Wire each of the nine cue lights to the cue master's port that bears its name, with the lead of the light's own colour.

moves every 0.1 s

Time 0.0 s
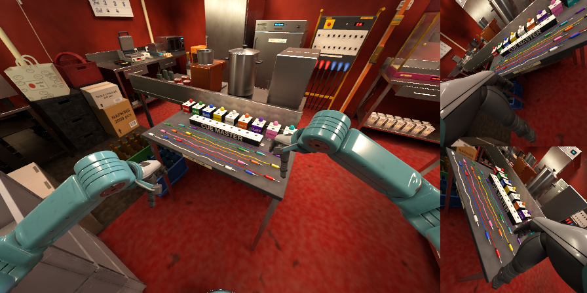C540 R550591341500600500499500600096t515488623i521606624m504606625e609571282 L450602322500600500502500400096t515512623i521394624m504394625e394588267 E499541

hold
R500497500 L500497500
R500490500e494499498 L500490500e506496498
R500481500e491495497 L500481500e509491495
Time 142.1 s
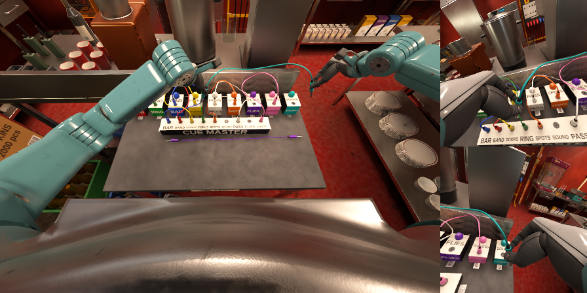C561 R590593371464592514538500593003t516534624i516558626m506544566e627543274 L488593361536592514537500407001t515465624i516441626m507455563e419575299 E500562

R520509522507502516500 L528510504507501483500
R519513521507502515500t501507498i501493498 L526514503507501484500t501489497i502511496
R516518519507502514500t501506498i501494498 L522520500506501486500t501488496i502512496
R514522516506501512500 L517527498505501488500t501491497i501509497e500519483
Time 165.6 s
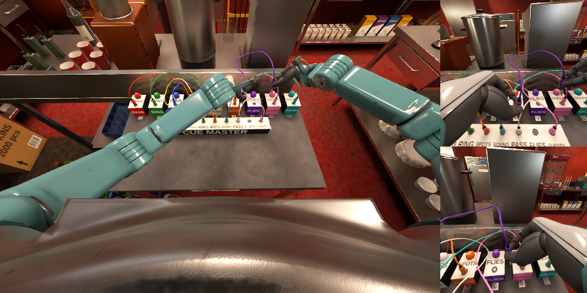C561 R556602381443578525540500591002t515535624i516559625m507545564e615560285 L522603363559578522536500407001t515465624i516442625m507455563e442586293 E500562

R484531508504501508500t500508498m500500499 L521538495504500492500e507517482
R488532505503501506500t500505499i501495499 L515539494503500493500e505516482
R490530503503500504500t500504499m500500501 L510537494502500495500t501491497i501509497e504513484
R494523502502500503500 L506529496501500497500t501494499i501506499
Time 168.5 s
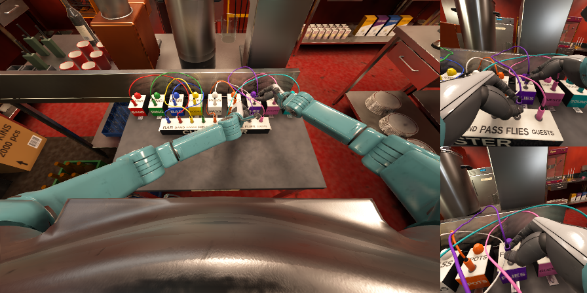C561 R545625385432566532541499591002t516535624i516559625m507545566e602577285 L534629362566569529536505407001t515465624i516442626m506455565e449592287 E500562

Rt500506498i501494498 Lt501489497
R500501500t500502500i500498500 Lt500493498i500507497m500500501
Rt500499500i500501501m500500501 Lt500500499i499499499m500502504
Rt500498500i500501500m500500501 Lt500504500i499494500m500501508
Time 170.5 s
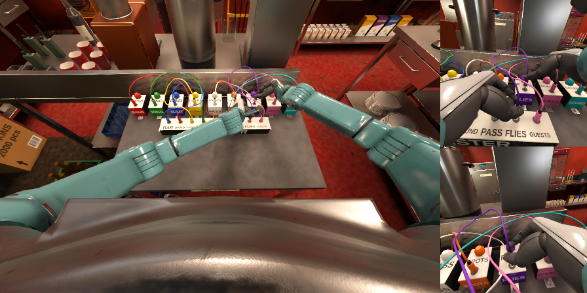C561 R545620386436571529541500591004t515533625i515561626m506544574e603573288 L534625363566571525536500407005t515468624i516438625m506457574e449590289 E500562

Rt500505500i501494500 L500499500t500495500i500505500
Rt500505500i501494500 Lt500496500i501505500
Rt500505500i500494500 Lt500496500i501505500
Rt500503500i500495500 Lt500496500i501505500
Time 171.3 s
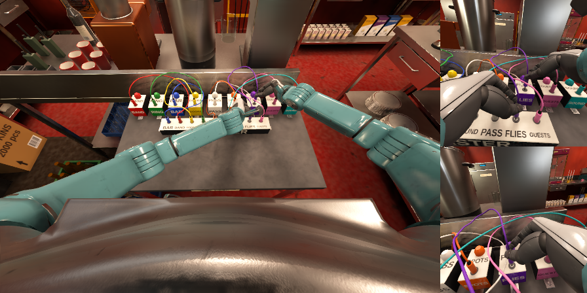C561 R545620386436571529541500591000t515538624i517555626m506544572e603573288 L534625363566571525536500407000t515463624i516445625m506457574e449590289 E500562

Rm500500497 Lm500500497
R500500500m500500497 Lt501488496m500500497
R500500500m500500497 Li501511496m500500497
Lm500500497
R500501500m500500497 Lm500500497
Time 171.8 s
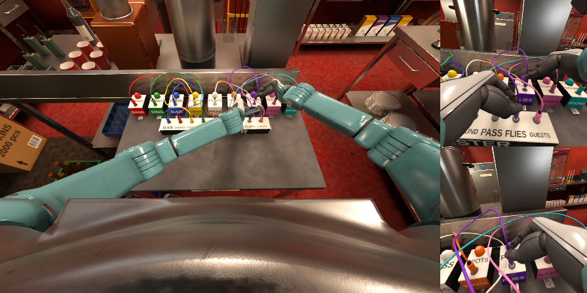C561 R545620386436571529541500591000t515538625i516554626m506544567e603573288 L534625363566571525536500407000t515462624i516445625m507457568e449590289 E500562

R500502500 L500502500t501488496i502512496m500500497
R500505500m500500497 L500505500m500500497
R500509499 L500509499
R501511499m500501498 L499511499m500499497
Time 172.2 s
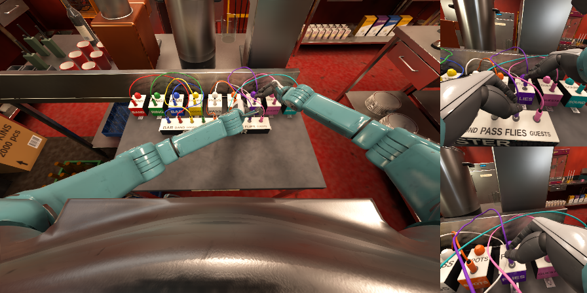C561 R545621386436571529541499591000t515538625i516554626m506544564e603574288 L535626363566571526536500407000t515462624i516446626m507457565e450590289 E500562

R501512500499500500500 L499511500
R500512499 L498512500e499499501
R500513498 L498513499e498498502
R500513499 L498512500
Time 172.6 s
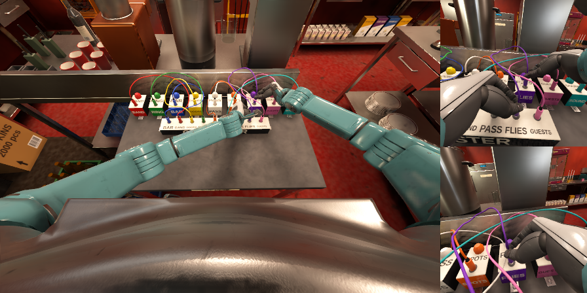C561 R545623386435570530541499591000t516538625i516554626m506545563e602575288 L535628363567570526535501407000t517462624i516445626m507456563e449590290 E500562

hold
hold
L498507499
hold
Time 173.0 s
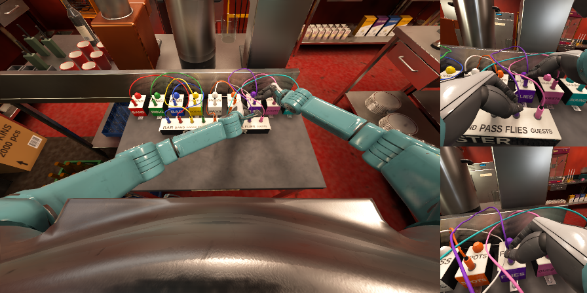C561 R545624386435570529541499591000t516538625i516555626m506545563e601575288 L535629363566570526535501406000t517462624i516445626m507456563e449590289 E500562

R500508499 L498508500
R499510499 L498511500
R499512499 L498514499
R500514499 L498515499e500500500
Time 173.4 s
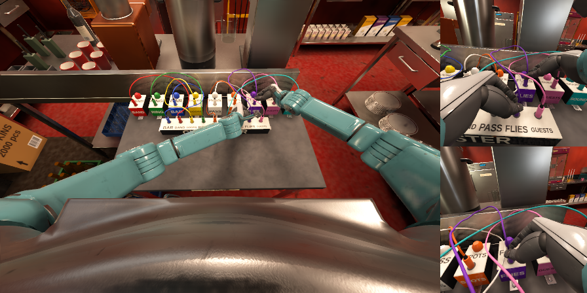C561 R545626386435570530541499591000t516538625i516555626m506545563e601576288 L535631363567570526535501406000t517462624i516445626m506456563e450590289 E500562

R500514499 L498514500e500499502
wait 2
R499513499
hold
R500510499t499511496i502488496 L498510499t499491497i502509496
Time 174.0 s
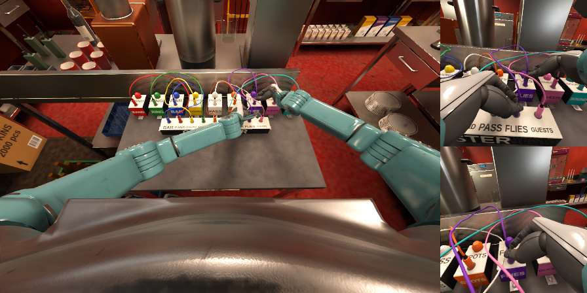C561 R545626386435570530541499591000t517538625i516555626m506545563e601576288 L535631363567570526535501406000t517462624i516445626m506456563e449589291 E500562

R500506499t498498499i500502499m500498503 L498506499t498503499i500496499m500500502
R503500498t498483500i499517500m500499508 L496499499t498517500i499482500m500501507
R507492496t498479499i499523499m500499509 L491492497t498522500i498478500m500501510
R512481494t499480499i499522499m500500507 L486483493499500500500t498519500i498481500m500500509
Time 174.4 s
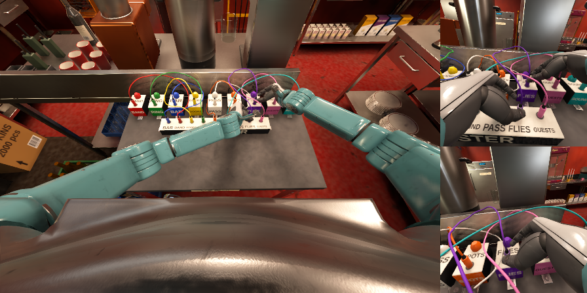C561 R547623384436571529541500591021t515522625i515572626m506543572e603575286 L532628361566571525536500407021t516479624i516427626m506457571e447589290 E500562

R518473490499499498500t500490499i500511499 L481477489499501502500t499510500i499491500m500500507
R521468487498497495500i500503500m500500502 L478472484498502505500t500503500i500498500e471494506
R521463484496495491500 L479470478497504508500m500500501e472489509
R518463480495493489500i500499500 L477471474496505511500m500500498
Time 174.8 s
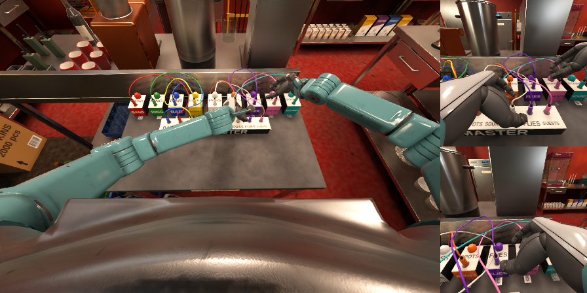C561 R556609378442578523537500593031t515515624i515578625m506543574e614565283 L523616353560577520532500405030t515484624i515422625m506457576e435588292 E500562

R515467478496492489500t500500501 L472474474496506512500
R511475476496493490500e518474491 L466479476497506511500
R507484475497494491500 L460484480497505509500
R504491474497494492500 L454488484497505508500e459486497
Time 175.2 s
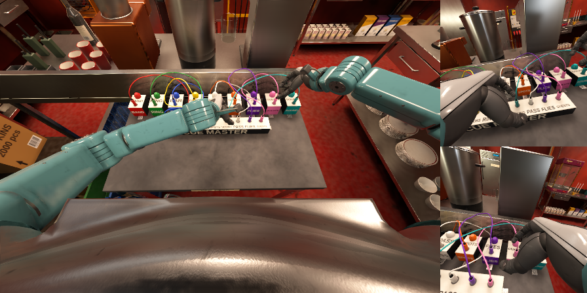C561 R560600368451586515528499596030t515515625i515578625m506543574e622553279 L509609344550585514525500403029t515484624i515422625m506457574e422583293 E500562

R502495473498494493500 L451491485498505507500e455484493
R501497472498494494500 L449493486498504507500e454483489
R500499472498495494500 L449493486498504507500
R500499473498495494500 L449492487499505507500
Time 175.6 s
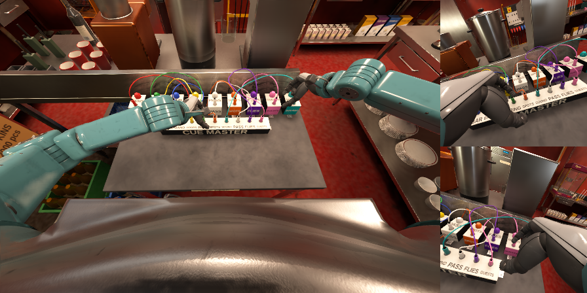C561 R561599355460591508519500598030t515515625i515578625m506543574e626550274 L485605337541591508518500402029t515484624i515422625m506457574e402576288 E500562

R501499473498494494500 L450493487499505507500
R501499472499494494500 L450493486498504506500
R501499472499495493500 L450493486498504506500e459470472
R500498472499495493500 L449493486499504507500e461466469
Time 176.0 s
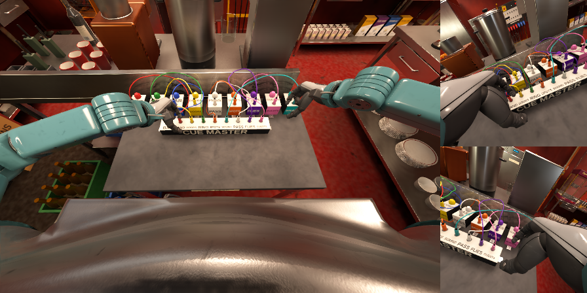C561 R562598342468595504511500599030t515515625i515578625m506543574e629547268 L462602331532595504512500401029t515484624i515422625m506457574e384566277 E500562

R500498473499494494500 L449493486499504507500
R501498472499494494500 L450493486499504506500
R501498472499495494500 L450493487499504506500
R500498474499495494500 L453493487499504506500
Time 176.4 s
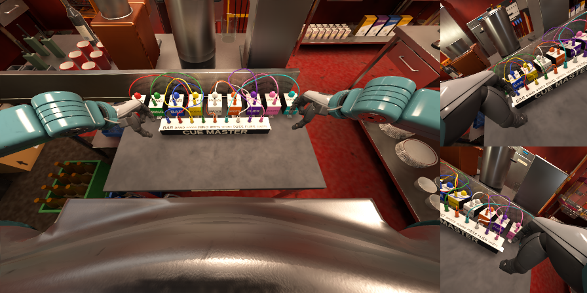C561 R563597330477597501503500600030t515515625i515578625m506543574e632545262 L440599324524597501506500400029t515484624i515422625m506457574e370550261 E500562

R500498477500496494500 L458493488500504506500
R500498482500497496500 L468494491500503505500
R501498488499498497500 L479494495
R501498494 L489496498500501501500
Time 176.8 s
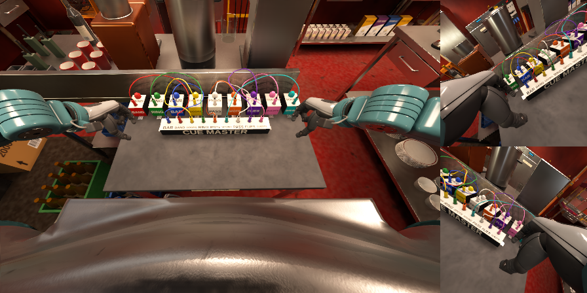C561 R563596323483599500499500600030t515515625i515578625m506543574e633543259 L428596321518598501502500400029t515484624i515422625m506457574e366538248 E500562

L495498500500500501500
R500499500500499500500 L499500500
hold
hold
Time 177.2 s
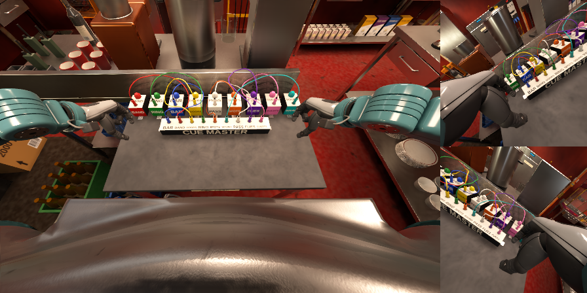C561 R563596323483599500498500600030t515515625i515578625m506543574e633542258 L427596321517598501502500400029t515484624i515422625m506457574e365537247 E500562

hold
hold
hold
hold
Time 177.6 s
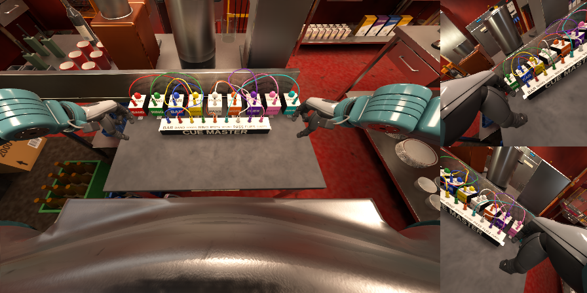C561 R563596323483599500498500600030t515515625i515578625m506543574e633542258 L427596321517598501502500400029t515484624i515422625m506457574e365537247 E500562

hold
hold
hold
hold
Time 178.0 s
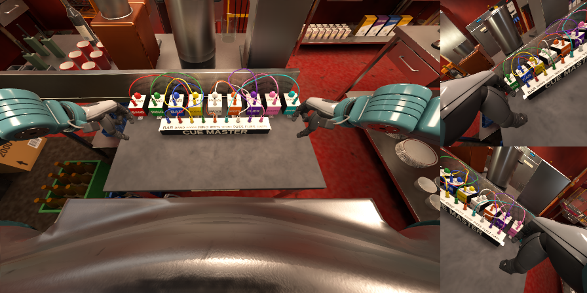C561 R563596323483599500498500600030t515515625i515578625m506543574e633543258 L427596321517598501502500400029t515484624i515422625m506457574e365537247 E500562

done
